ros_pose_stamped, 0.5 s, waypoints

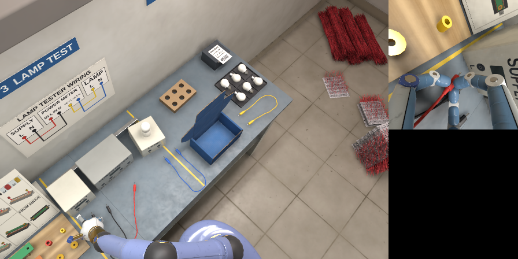R 486 421 27, 61 20 -76, 64 -70 33, 8, tips 0 -13 132, 8 5 130, -12 8 132. Base. Camera 92 230 1437, 33 -29 -90, -54 -84 7
pose: {position: {x: 0.4864, y: 0.4213, z: 0.0270}, orientation: {x: 0.855, y: 0.387, z: 0.343, w: 0.036}}
gripper: {position: 0.0084}
thumb: {thumb_x: 0.0000, thumb_y: -0.0134, thumb_z: 0.1323}
index: {index_x: 0.0081, index_y: 0.0047, index_z: 0.1299}
middle: {middle_x: -0.0115, middle_y: 0.0075, middle_z: 0.1324}
base: {forward: 0.0000, left: 0.0000, turn_left: 0.000}

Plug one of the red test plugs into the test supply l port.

pose: {position: {x: 0.4898, y: 0.4246, z: 0.0084}, orientation: {x: 0.858, y: 0.415, z: 0.303, w: 0.020}}
gripper: {position: 0.0085}
thumb: {thumb_x: 0.0000, thumb_y: -0.0145, thumb_z: 0.1322}
index: {index_x: 0.0088, index_y: 0.0053, index_z: 0.1299}
middle: {middle_x: -0.0117, middle_y: 0.0082, middle_z: 0.1325}
base: {forward: 0.0001, left: 0.0000, turn_left: 0.000}
